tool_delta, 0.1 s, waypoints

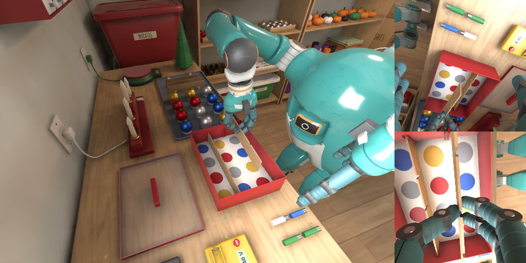R 119 391 420, 13 99 7, 96 -14 24, 0, tips 0 -8 145, 12 7 147, -12 8 146. L 237 313 193, -16 97 20, -80 -1 -60, 126, tips 0 75 145, 12 -74 147, -12 -74 147. Base. Camera 534, -2 69 72, 100 4 0

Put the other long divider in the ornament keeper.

R484502500501500495500t500512494i500491496m500491496 L500499500500500500500 B500501500
